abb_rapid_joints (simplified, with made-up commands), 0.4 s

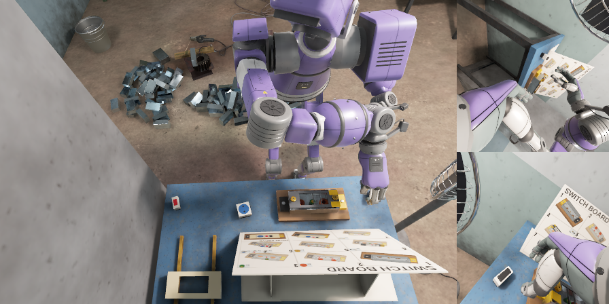R joints 132 -2 -103 107 61 -86 114, 441 139 948, 3 3 -100, 100 -1 3, 53, tips 15 13 124, 23 82 126, 6 81 126, -10 40 66. L joints -37 15 17 132 -38 57 -143, 214 158 952, 34 -63 70, -69 34 64, 96, tips 15 12 123, 21 -106 124, 4 -106 125, -13 -107 122. Torso joints 394. Base. Camera 758 -184 1732, -51 -10 -86, -1 99 -12
T_ROB_R: MoveAbsJ [131.5,-1.8,-103.3,106.8,60.7,-86.1,113.9], v10, fine, tool0;
T_ROB_R: g_MoveTo 53.3;
T_ROB_R: Set_thumb [14.7,12.9,124.3];
T_ROB_R: Set_index [23.3,81.5,125.7];
T_ROB_R: Set_middle [5.9,80.7,125.7];
T_ROB_R: Set_ring [-10.2,40.3,65.9];
T_ROB_L: MoveAbsJ [-37.3,14.6,17.3,131.8,-37.8,57.2,-143.0], v10, fine, tool0;
T_ROB_L: g_MoveTo 96.0;
T_ROB_L: Set_thumb [15.0,12.0,123.1];
T_ROB_L: Set_index [21.1,-105.7,124.2];
T_ROB_L: Set_middle [4.0,-106.2,125.3];
T_ROB_L: Set_ring [-12.5,-106.9,121.6];
Set_torso [393.7];
Set_base [0.0,0.0,0.0];

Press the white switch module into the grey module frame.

T_ROB_R: MoveAbsJ [119.2,-13.8,-97.0,89.8,58.7,-102.6,120.5], v200, fine, tool0;
T_ROB_R: g_MoveTo 53.5;
T_ROB_R: Set_thumb [14.8,12.6,124.6];
T_ROB_R: Set_index [23.3,82.0,125.6];
T_ROB_R: Set_middle [5.9,80.9,125.7];
T_ROB_R: Set_ring [-10.2,40.3,66.0];
T_ROB_L: MoveAbsJ [-37.1,14.5,17.2,131.5,-38.0,57.3,-143.0], v10, fine, tool0;
T_ROB_L: Set_index [21.1,-105.6,124.2];
T_ROB_L: Set_middle [3.9,-106.2,125.3];
Set_torso [395.5];
Set_base [-0.1,0.0,0.0];
